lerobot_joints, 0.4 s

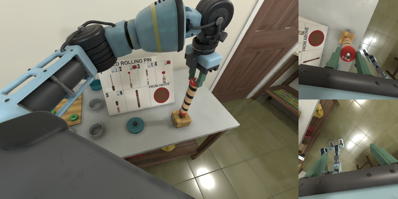R joints 23 125 24 118 130 -89 36, 355 -355 405, 0 0 -100, 0 -100 0, 110. L joints 121 12 -80 76 -90 95 -160, 564 18 300, 9 -9 -99, -69 -72 0, 38. Torso joints 425. Base. Head 25 48. Camera 175 33 572, 61 28 -74, 42 -91 0
{"right_j1.pos": 22.6, "right_j2.pos": 124.7, "right_j3.pos": 23.7, "right_j4.pos": 118.4, "right_j5.pos": 129.9, "right_j6.pos": -89.3, "right_j7.pos": 36.2, "right_grip.pos": 100, "left_j1.pos": 120.5, "left_j2.pos": 12.3, "left_j3.pos": -79.7, "left_j4.pos": 75.8, "left_j5.pos": -89.8, "left_j6.pos": 95.4, "left_j7.pos": -159.9, "left_grip.pos": 34, "t1.pos": 425.0, "forward.pos": 0.0, "left.pos": 0.0, "turn_left.pos": 0.0, "pan.pos": 24.9, "tilt.pos": 47.9}

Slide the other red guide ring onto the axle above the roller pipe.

{"right_j1.pos": 22.6, "right_j2.pos": 124.7, "right_j3.pos": 23.7, "right_j4.pos": 118.3, "right_j5.pos": 129.9, "right_j6.pos": -89.4, "right_j7.pos": 36.2, "right_grip.pos": 100, "left_j1.pos": 120.6, "left_j2.pos": 12.0, "left_j3.pos": -79.9, "left_j4.pos": 75.3, "left_j5.pos": -89.8, "left_j6.pos": 95.7, "left_j7.pos": -160.1, "left_grip.pos": 46, "t1.pos": 424.9, "forward.pos": -0.1, "left.pos": 0.2, "turn_left.pos": 0.0, "pan.pos": 24.9, "tilt.pos": 47.9}
